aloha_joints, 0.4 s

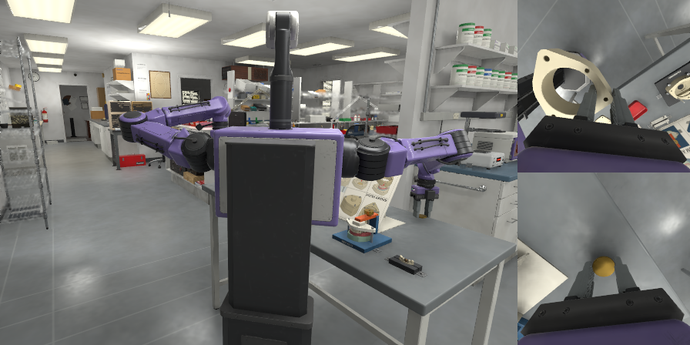R joints 109 66 46 69 85 80 -41, 521 -549 31, 0 0 -100, 26 -97 0, 38. L joints 136 74 64 124 -27 -123 -4, 391 289 252, 0 0 -100, 100 -8 0, 28. Torso joints 775. Base. Camera -788 -106 471, 96 19 -22, 20 -98 1
[2.378, 1.295, 1.120, 2.162, -0.470, -2.146, -0.064, 0.29, 1.899, 1.147, 0.799, 1.201, 1.480, 1.405, -0.722, 0.41, 0.775, 0.000, 0.000, 0.000]

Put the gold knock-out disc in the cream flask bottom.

[2.379, 1.294, 1.120, 2.160, -0.465, -2.150, -0.062, 0.00, 2.147, 1.186, 0.757, 1.257, 1.354, 1.655, -0.802, 0.30, 0.776, 0.000, 0.000, 0.000]
